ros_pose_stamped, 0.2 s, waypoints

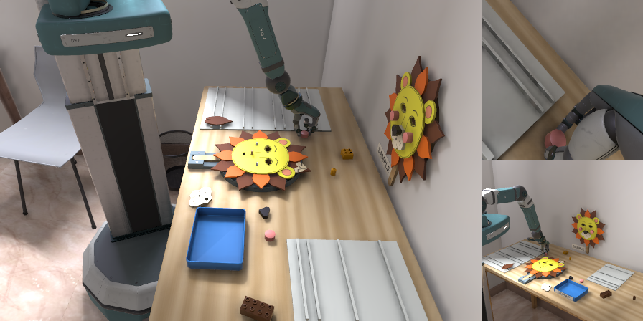R 160 608 21, 0 0 -100, 19 98 0, 10, tips 15 29 124, 15 64 125, 7 45 63. Base. Camera 1035 75 695, -74 25 -62, 32 95 0
pose: {position: {x: 0.1602, y: 0.6080, z: 0.0206}, orientation: {x: -0.095, y: -0.996, z: 0.002, w: 0.001}}
gripper: {position: 0.0105}
thumb: {thumb_x: 0.0148, thumb_y: 0.0292, thumb_z: 0.1242}
index: {index_x: 0.0151, index_y: 0.0644, index_z: 0.1249}
middle: {middle_x: 0.0067, middle_y: 0.0449, middle_z: 0.0627}
base: {forward: 0.0000, left: 0.0000, turn_left: 0.000}

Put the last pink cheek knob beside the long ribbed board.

pose: {position: {x: 0.1606, y: 0.6072, z: 0.0150}, orientation: {x: -0.095, y: -0.996, z: 0.000, w: 0.001}}
gripper: {position: 0.0000}
thumb: {thumb_x: 0.0154, thumb_y: 0.0395, thumb_z: 0.1214}
index: {index_x: 0.0163, index_y: 0.0551, index_z: 0.1220}
middle: {middle_x: 0.0067, middle_y: 0.0450, middle_z: 0.0626}
